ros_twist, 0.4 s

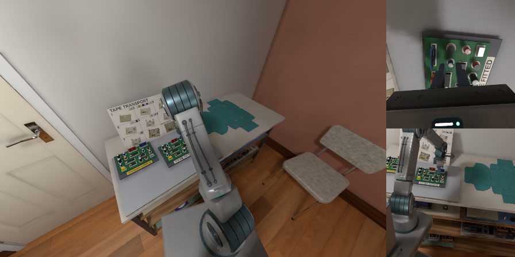R 582 29 72, 0 0 -100, -89 -46 0, 21. Base. Camera 2 128 727, 70 -20 -69, -27 -96 0

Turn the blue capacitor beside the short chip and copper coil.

twist: {linear: {x: 0.001, y: 0.000, z: -0.038}, angular: {x: 0.00, y: 0.00, z: 0.00}}
gripper: {position: 0.021}
cmd_vel: {linear: {x: 0.000, y: 0.000}, angular: {z: 0.000}}
